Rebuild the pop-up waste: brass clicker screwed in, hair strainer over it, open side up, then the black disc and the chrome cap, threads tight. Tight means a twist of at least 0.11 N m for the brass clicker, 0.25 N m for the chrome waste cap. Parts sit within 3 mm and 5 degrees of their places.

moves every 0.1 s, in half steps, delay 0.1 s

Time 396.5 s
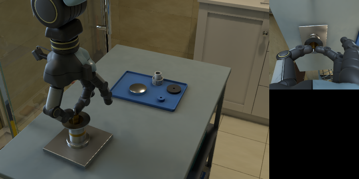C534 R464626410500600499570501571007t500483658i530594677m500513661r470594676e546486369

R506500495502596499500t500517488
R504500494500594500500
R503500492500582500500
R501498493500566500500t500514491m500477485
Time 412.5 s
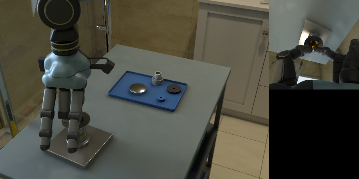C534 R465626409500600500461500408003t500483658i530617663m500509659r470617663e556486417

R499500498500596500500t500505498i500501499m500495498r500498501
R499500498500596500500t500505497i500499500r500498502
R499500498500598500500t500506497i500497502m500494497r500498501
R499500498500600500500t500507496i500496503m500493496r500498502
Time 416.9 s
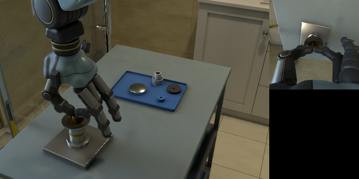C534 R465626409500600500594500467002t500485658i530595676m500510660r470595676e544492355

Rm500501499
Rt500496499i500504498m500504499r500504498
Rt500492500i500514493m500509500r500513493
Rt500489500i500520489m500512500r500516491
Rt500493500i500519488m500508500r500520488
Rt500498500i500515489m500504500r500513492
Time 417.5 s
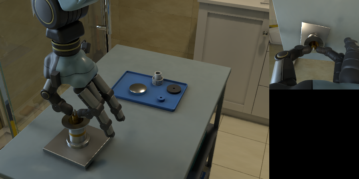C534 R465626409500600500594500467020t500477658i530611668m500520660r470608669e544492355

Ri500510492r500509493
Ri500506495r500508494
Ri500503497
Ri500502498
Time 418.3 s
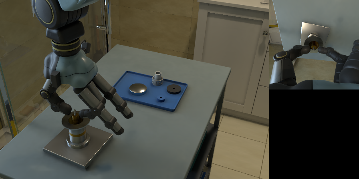C534 R465626409500600500598500482022t500476658i530624657m500522660r470625657e544491356

R502500504500418500500
R501500502499410498500
R501502502499406498500
R501502502500404500500
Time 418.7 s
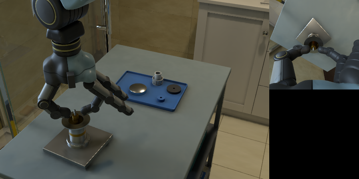C534 R465626409500600500592499540022t500476658i530624657m500522660r470625657e546488365

R501500502498402501500
R501500502500402500500
R499502503500402500500
R498500501499402498500
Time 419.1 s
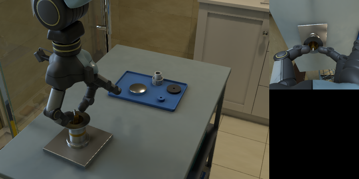C534 R465627410500600501541499591022t500476658i530624657m500522660r470625657e548484374

R498500501499402498500
R498502501498404501500
R498502501498404501500
R500500500500400500500
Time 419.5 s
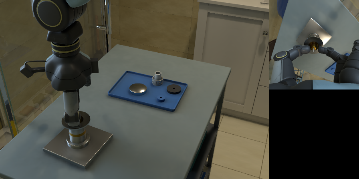C534 R465627410500600500461500592022t500476658i530624657m500522660r470625657e549483385

R499502498500398500500
R499502498499398498500
R500502500499398498500
R500500500498398501500
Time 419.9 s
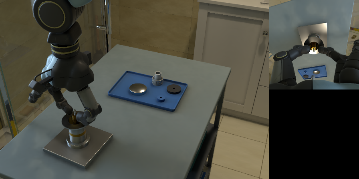C534 R465628410500600501412500547022t500476658i530624657m500522660r470625657e551483394

R499500498498398501500
R500500500500400500500
R499502498499402498500
R501502497499402498500
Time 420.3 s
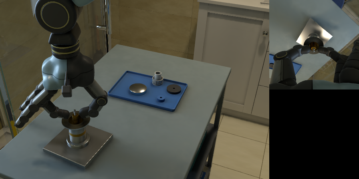C534 R464628409500600501404500473022t500476658i530624657m500522660r470625657e553484404

R502502499500402500500
R502502499498402501500
R502500499497404499500
R502500499500404500500
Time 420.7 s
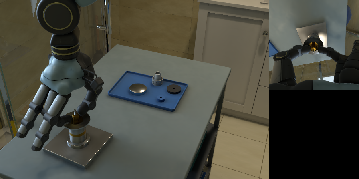C534 R465628409500600500454500411022t500476658i530624657m500522660r470625657e554486415

R502500499500402500500
R504500498500402500500
R501500502500404500500
R501500502500406500500
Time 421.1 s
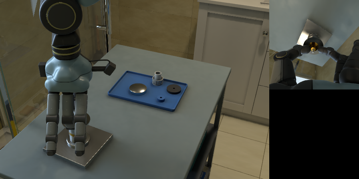C534 R465628409500600500517500401022t500476658i530624657m500522660r470625657e556489424

R502500499499406498500
R502500499499406498500
R501500502500408500500
R503502501498408501500
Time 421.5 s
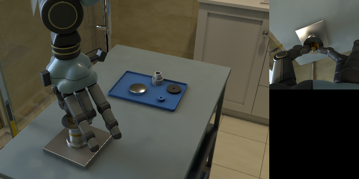C534 R465628409500600500582500443022t500476658i530624657m500522660r470625657e558494432

R503500501498408501500
R501500502500420500500
R500500500500436500500t500501500m500499500
R500500500500458500500t500505500m500496500
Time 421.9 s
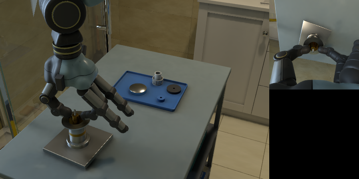C534 R465628409500600500600500490022t500476658i530624657m500522660r470625657e559498439

R501500502500478500500
Rt500504500m500496500
Rt500499500m500496500
Rt500498500m500496501
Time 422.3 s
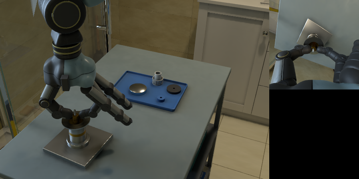C534 R465628410500600500600500500014t500480658i530624657m500517660r470625657e560499440

Rm500496501
Rm500495500
R500500500500504500500t500501500m500499500
R500500500500528500500t500507497i500498502m500491495r500498501
R499500498500556500500t500513493i500493506m500482488r500495504
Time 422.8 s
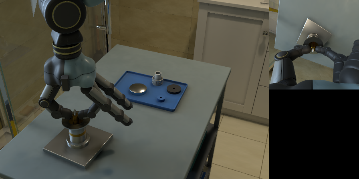C534 R466628410500600500600500496012t500479658i530624657m500514660r470624657e560498439

R499500498500576500500t500516491m500476483r500493506
R499500498500588500500t500514492i500492506m500478485r500492506
R499500498500592500500t500516491i500492506m500476484r500492506
R499500498500594500500i500492506m500475484r500492506e493480466
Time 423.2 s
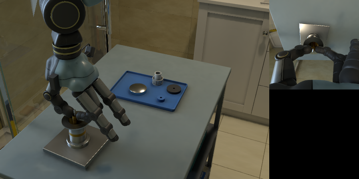C534 R465628409500600500581500442009t500481657i530616664m500513659r470616664e558493432

R500500500500596500500i500492505m500474483r500492505
R500500500500596500500t500517490i500492505m500474482r500492505
R498502501502594499500i500492505r500492505
R498502501500594500500i500492505r500492505
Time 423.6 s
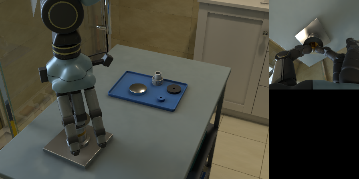C534 R465628409500600500515500401008t500481658i530605671m500513660r470605671e556489423

R500502500500596500500
R500502500500598500500
R501502502500600500500
R501502502500600500500
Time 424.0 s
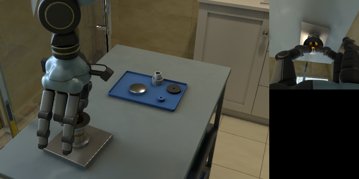C534 R465628409500600500444500417008t500481658i530599675m500513660r470599675e554486414

R501502502500600500500
R501502502502600499500
R501502502502600499500
R501502502500600500500
